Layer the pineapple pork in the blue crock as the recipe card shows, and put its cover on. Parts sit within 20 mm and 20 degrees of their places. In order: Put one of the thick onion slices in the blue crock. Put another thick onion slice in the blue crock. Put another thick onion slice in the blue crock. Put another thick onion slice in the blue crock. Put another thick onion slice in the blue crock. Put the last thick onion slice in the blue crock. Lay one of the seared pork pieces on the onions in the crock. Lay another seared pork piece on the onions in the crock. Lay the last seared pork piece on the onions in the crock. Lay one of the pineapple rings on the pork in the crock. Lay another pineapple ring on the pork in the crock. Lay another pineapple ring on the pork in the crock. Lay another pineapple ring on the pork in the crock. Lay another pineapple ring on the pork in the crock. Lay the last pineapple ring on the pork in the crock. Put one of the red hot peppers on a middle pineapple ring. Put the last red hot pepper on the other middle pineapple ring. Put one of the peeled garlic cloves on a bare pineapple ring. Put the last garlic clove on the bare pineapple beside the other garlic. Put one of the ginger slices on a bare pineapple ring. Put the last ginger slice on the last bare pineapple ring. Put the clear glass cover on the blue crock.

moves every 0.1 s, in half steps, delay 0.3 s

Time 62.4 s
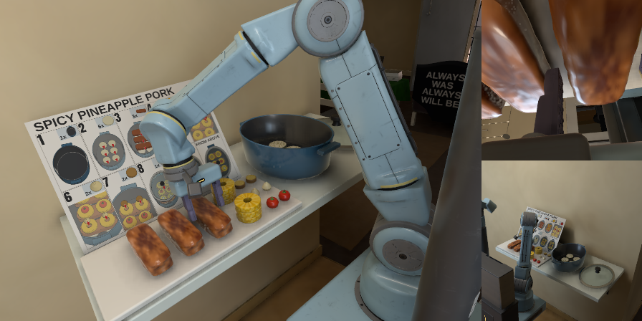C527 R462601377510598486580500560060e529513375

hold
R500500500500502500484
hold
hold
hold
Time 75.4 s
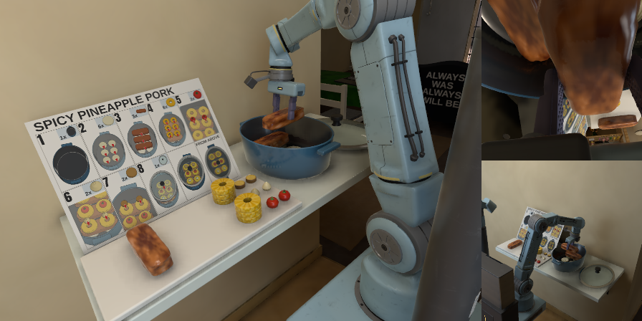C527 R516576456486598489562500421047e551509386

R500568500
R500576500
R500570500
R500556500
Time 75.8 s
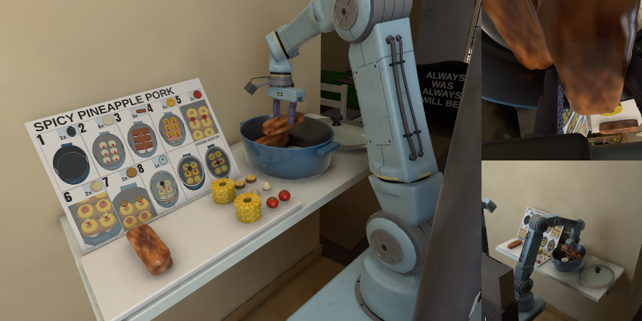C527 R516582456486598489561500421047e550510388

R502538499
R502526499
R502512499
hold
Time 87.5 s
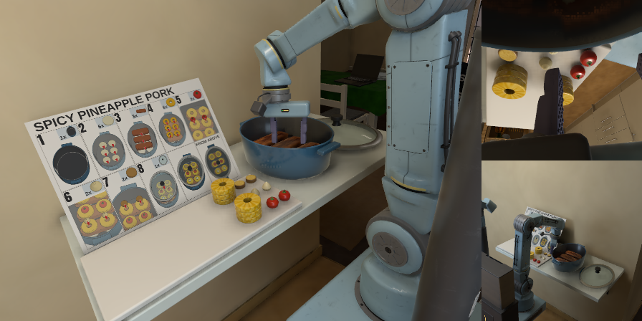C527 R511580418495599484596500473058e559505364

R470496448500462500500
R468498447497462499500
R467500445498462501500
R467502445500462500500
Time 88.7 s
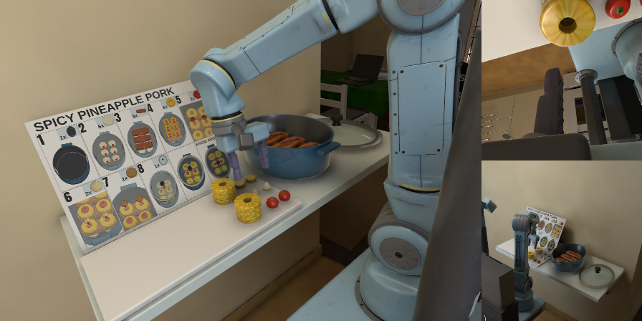C527 R487582381510599486583500556058e555505361

hold
hold
R498522505500500500509
R494548510
R494560510
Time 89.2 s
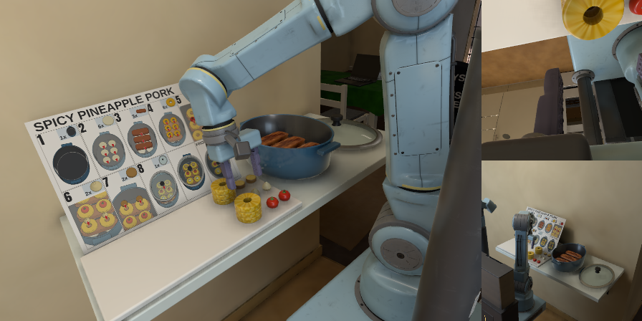C527 R485583377511598486579500561058e553505362

R495558509
R498544505
R499532503
hold
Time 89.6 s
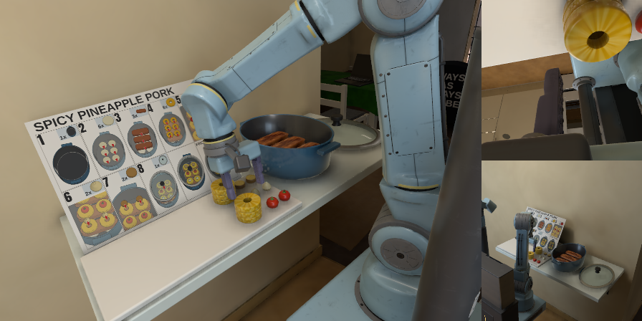C527 R484591378511598486579500562067e549506365

R500504500
hold
hold
R500500500500502500484
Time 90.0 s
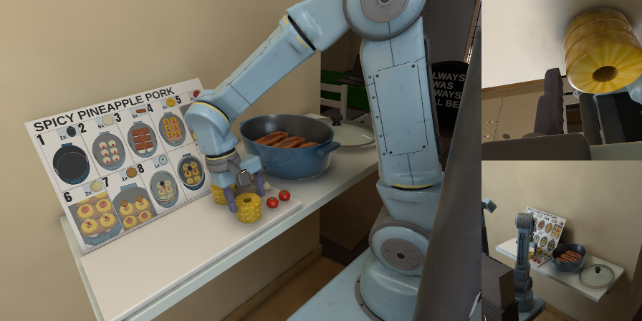C527 R484599379511598486579500561067e546507367

hold
R500500500500500500500
hold
hold
hold
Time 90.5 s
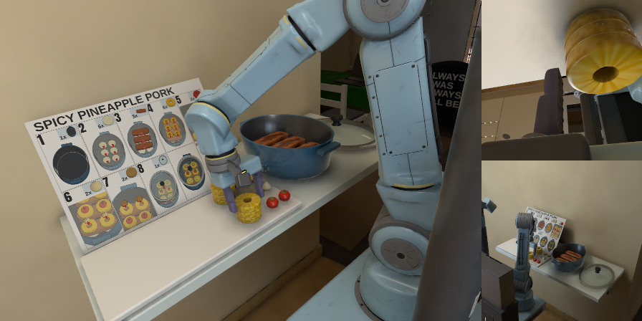C527 R484599379511598486579500561060e546507367

R500496500
R500480500500500500495
R503460505
R516440524
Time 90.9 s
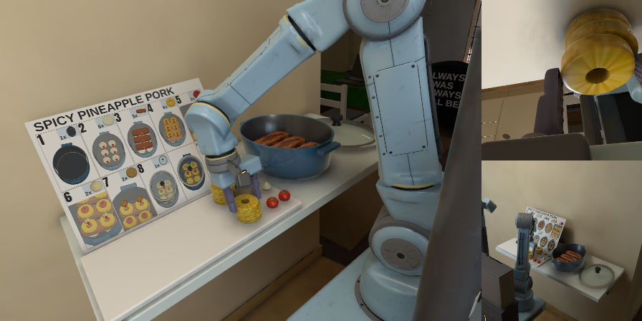C527 R484599379511598486579500561055e546507367

R528432544
R542446564
R551466578
R557478586
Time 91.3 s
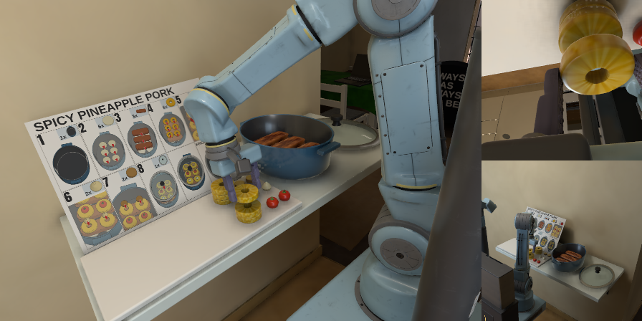C527 R485590381511599486579500561055e550506365

R557486586
R558490588500500500500
R556492589
R557494590
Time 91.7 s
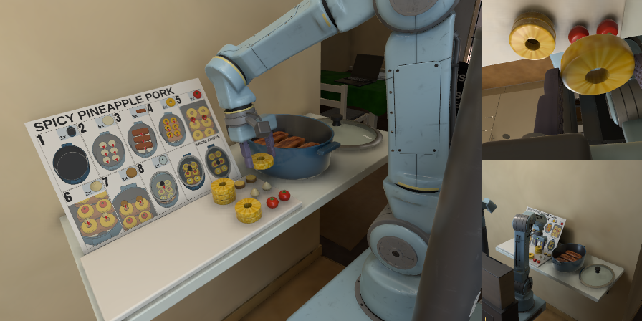C527 R496581397510598486579500561055e556505363

R556496589
R548498572
R538500557
R522500532
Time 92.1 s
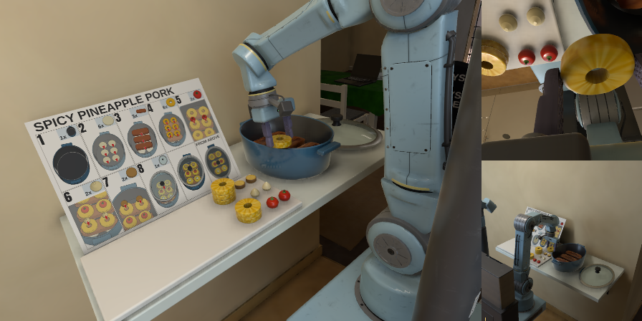C527 R510579416510598486579500561055e557505366

hold
hold
hold
R497526499
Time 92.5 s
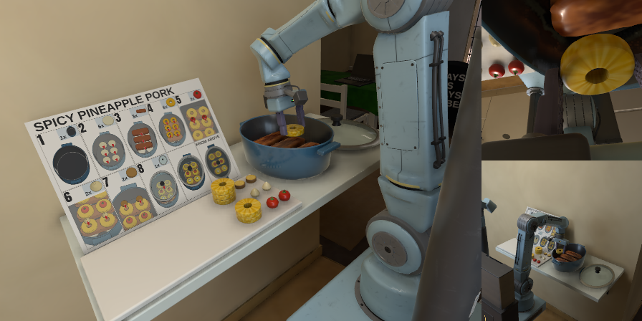C527 R518579429510598486579500561055e556506370

R496550497
R496560497
R499556498
R500546500
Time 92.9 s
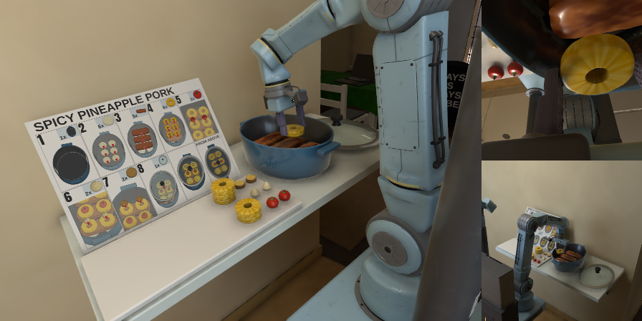C527 R518581428511598486579500561055e555506371

R500530500
hold
R500504500
hold
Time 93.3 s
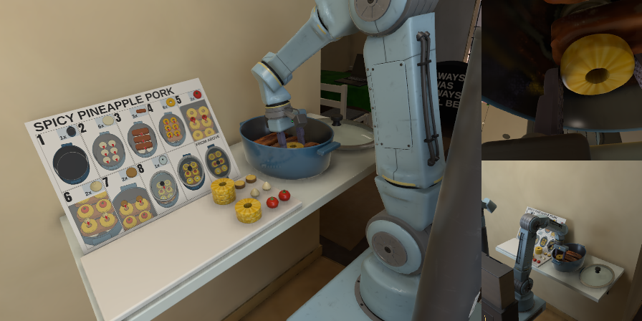C527 R518593428511598486579500561055e553507374

hold
R500500500500500500510
hold
hold
hold
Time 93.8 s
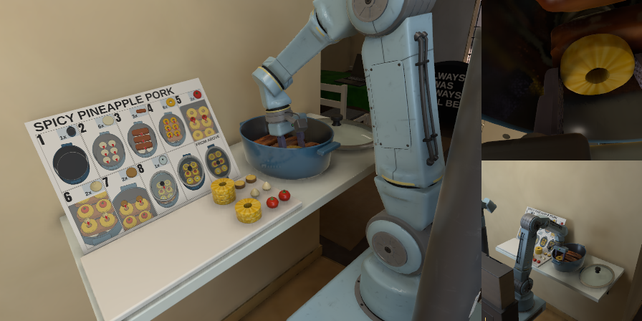C527 R518595428511598486579500561055e552507375

R500496500
R497476499500498500500
R496452495500496500500
R492430484500486500500
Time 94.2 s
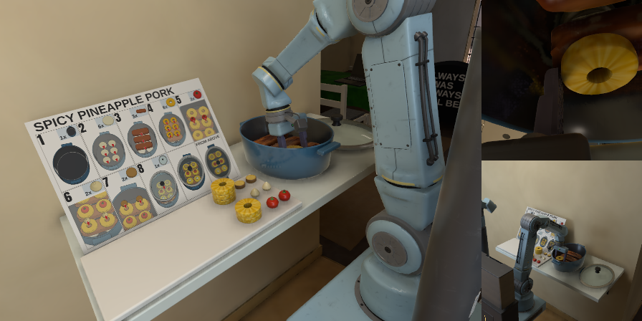C527 R518595428511598486579500561065e552507375

R486418471500474500500
R478436449500466500500
R471466430500464500500
R469494422498466501500
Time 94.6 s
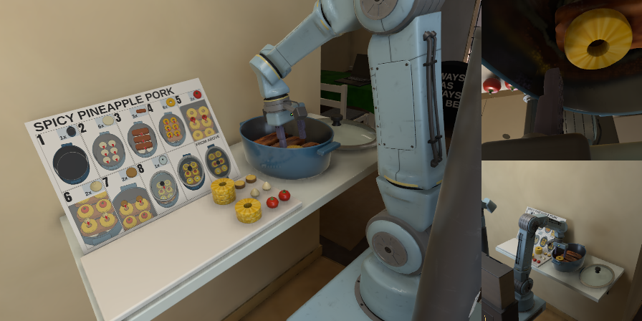C527 R517585427511599487576500565065e555506371

R470510423498466501500
R470518423499464498500
R468520424500464500500
R468520424500466500500
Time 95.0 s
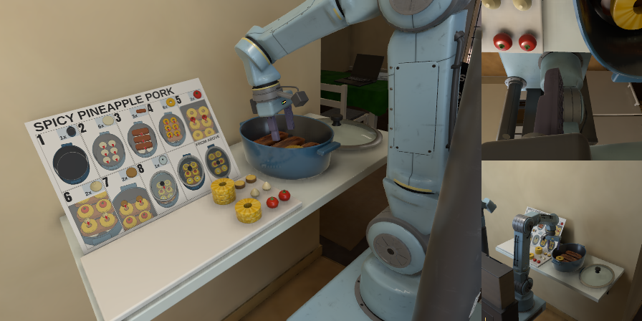C527 R511577413514599490557500582065e559505362

R468518424500466500500
R465520419500464500500
R466522416498466501500
R470518423498474501500
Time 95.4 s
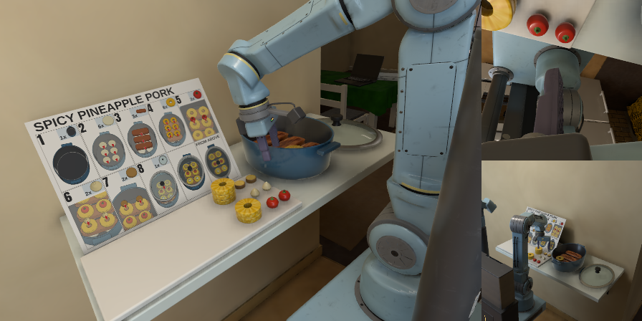C527 R503581396517598495533500595065e560505358

R476514441500482500500
R484508468500490500500
R496502491
hold
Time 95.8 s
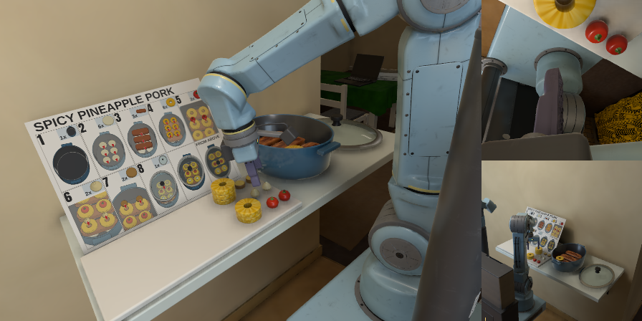C527 R495585379517598498509500600065e559505357

hold
R493524503
R485548505
R482560504
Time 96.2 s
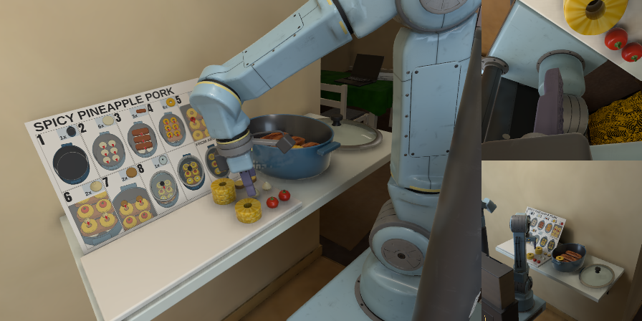C527 R493586375518598499504500600065e558505358

R487558502
R492546502
R498532501
R500516500
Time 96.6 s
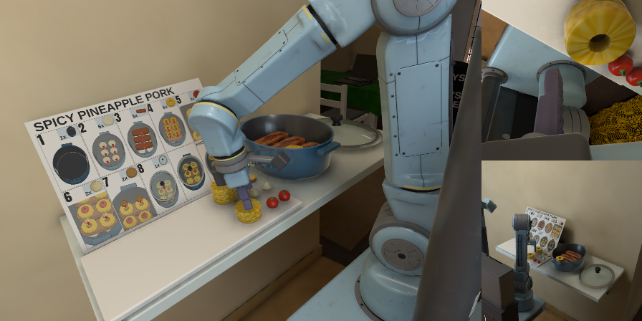C527 R491596376518598499504500600065e552505361

hold
hold
hold
R500500500500500500486
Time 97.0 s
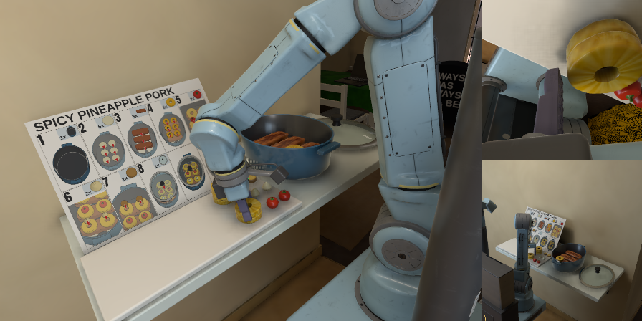C527 R490602376518598499504500600065e547506364

hold
hold
hold
hold
hold
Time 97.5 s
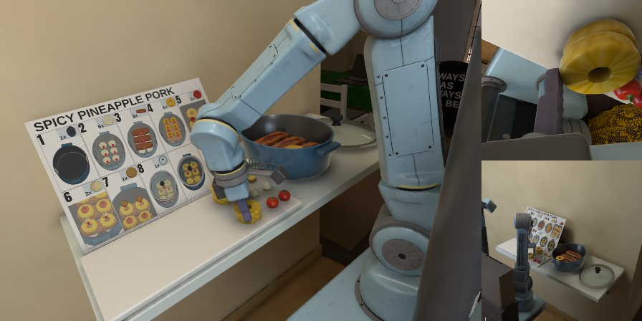C527 R490602376518598499504500600056e547506364

R501488502500500500497
R502468504
R514450520
R533440546
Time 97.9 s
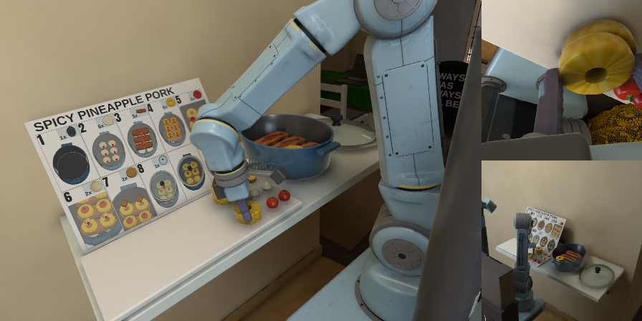C527 R490602376518598499504500600053e547506364

R549444565
R555454578
R558460583
R560464582
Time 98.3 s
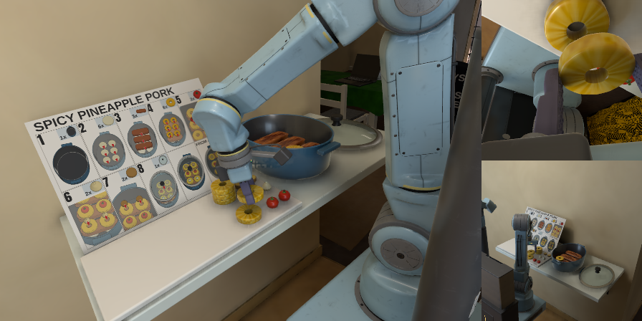C527 R494592381517598499504500600053e555505361

R562466583
R560468584
R562472588
R562480588500500500500
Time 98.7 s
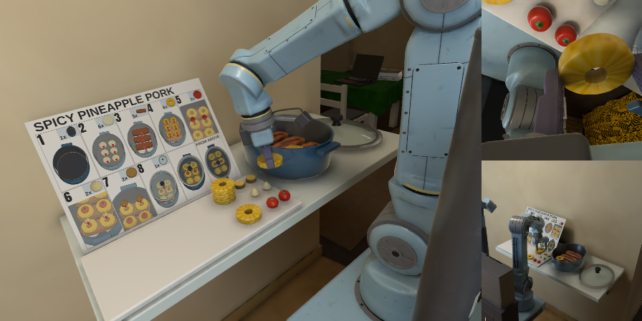C527 R507583398517598499504500600053e562505357

R563492590
R566502590
R558510579
R548514568
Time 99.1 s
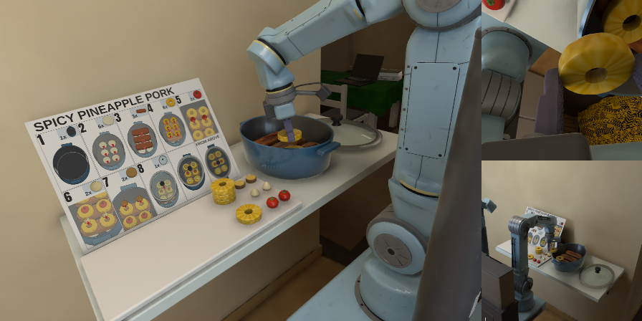C527 R521577416517598499504500600053e564505357

R531514545
R513506518
R502500504
hold
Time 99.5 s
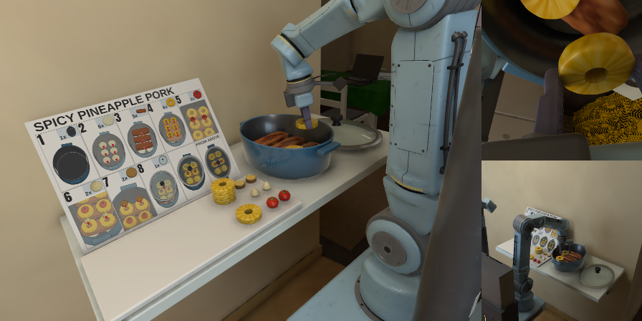C527 R535578434517598499504500600053e561505364

hold
hold
R500526500
R499552503
R499562503
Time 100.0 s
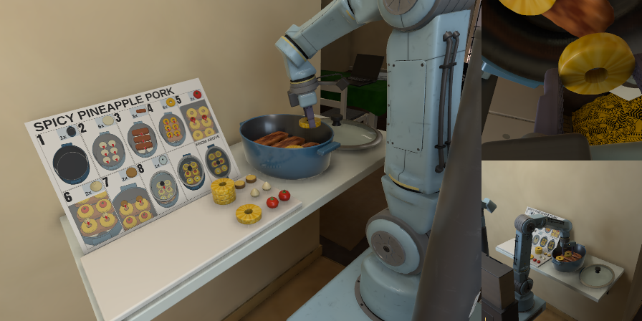C527 R537579436518598499504500600053e560505366

R500556500
R500542500
R500530500
hold
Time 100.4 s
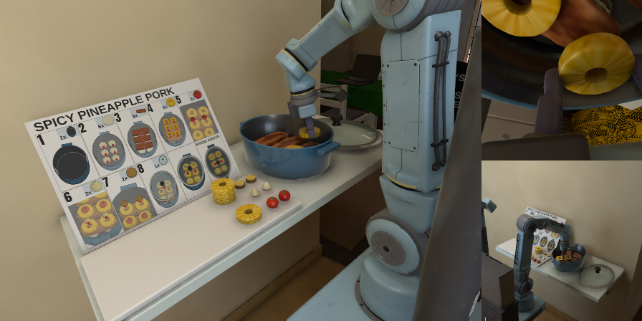C527 R537588437518598499504500600053e558505369

R500504500
hold
hold
R500500500500500500512
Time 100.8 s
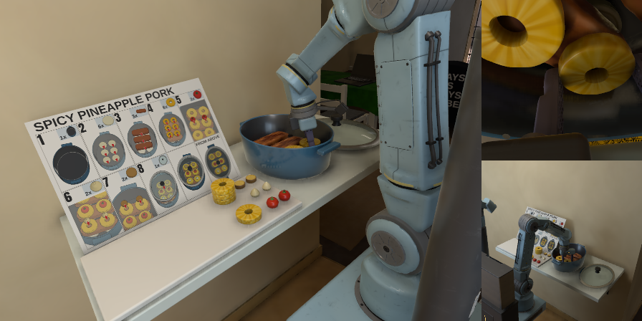C527 R537595436518598499504500600053e557506371

hold
hold
hold
R499496498
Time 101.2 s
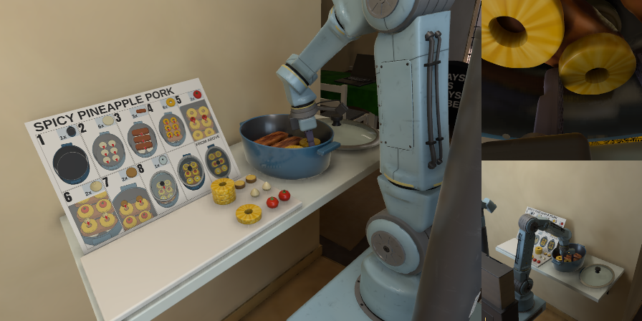C527 R537595437518598499504500600061e557506371

R500478496
R498456492
R485438478500506500500
R469430459500512500500
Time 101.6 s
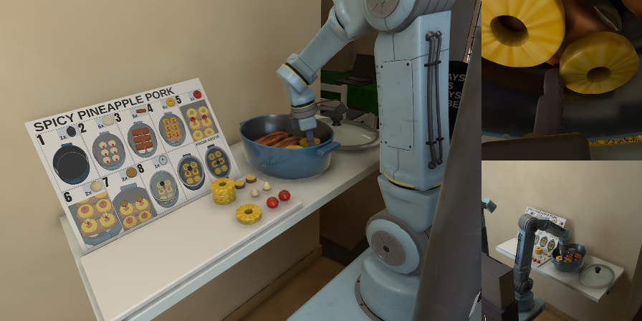C527 R537594436518598499504500600065e557506371

R457448439500516500500
R447472426498518501500
R442490421497518499500
R440496418500520500500
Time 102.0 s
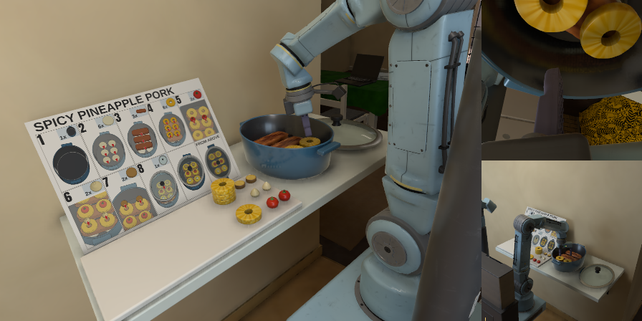C527 R532581430517598499510499599065e561505364

R440498416500520500500
R440500418500520500500
R440504418500520500500
R440510418498520501500
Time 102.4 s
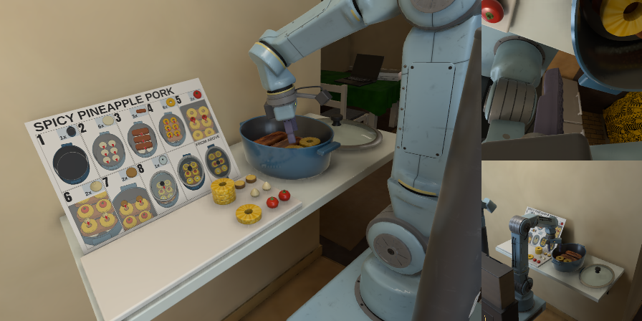C527 R519578412517599496525500597065e563505358

R440516420498520501500
R443524423500520500500
R446530424500518500500
R445536427498516501500
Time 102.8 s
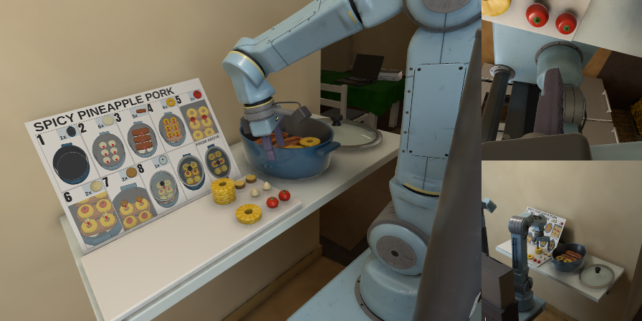C527 R505580395516599493539500592065e563505356

R453534438498512501500
R465528455500508500500
R482514476500506500500
R494504492
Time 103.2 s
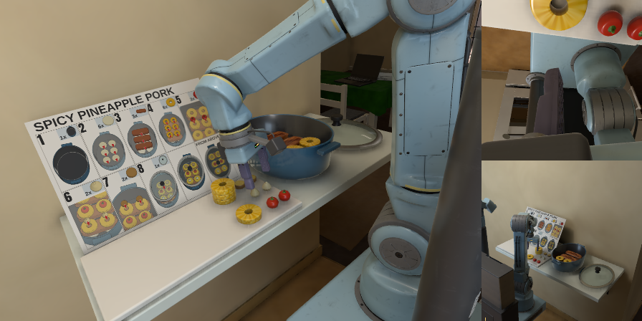C527 R492587379515598491551500586065e557505359

hold
hold
R495524507
R487548511
R487560511
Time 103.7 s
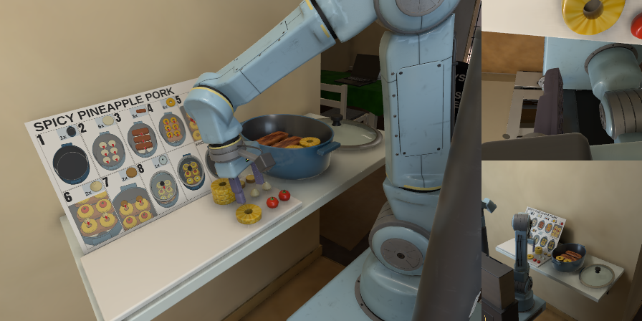C527 R488589374515598491554500584065e553505361

R491558509
R494548505
R498530501
R502514499
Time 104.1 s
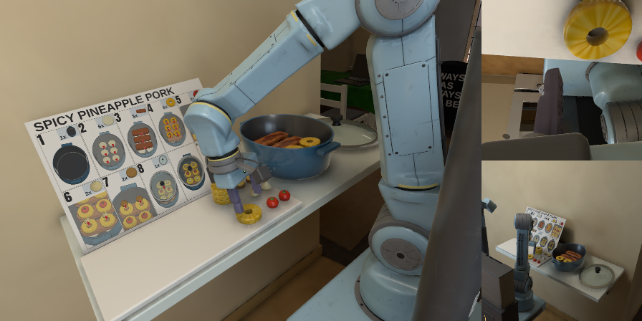C527 R487598376515598490554500584065e547506365

hold
R500500500
hold
R500500500500500500485
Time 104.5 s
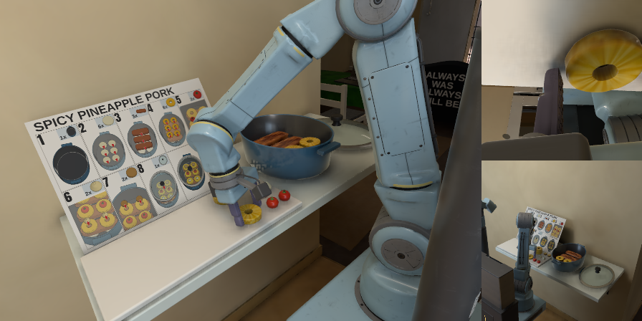C527 R486605376515598491554500584065e543507368

hold
hold
hold
hold
hold
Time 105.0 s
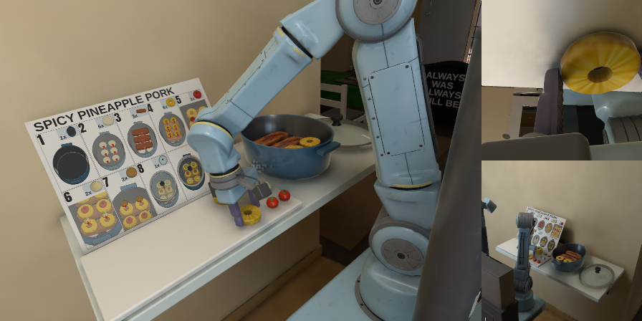C527 R486606376515598491554500584056e543507368

R500496500
R500480500
R500460504
R506438522
